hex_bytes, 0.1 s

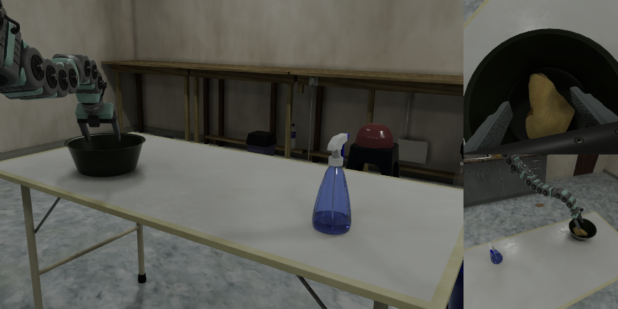R -435 331 1476, -2 80 59, 100 0 3, 91. Camera 453, 0 25 97, 100 -1 0

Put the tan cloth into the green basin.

8738026FD800800800009
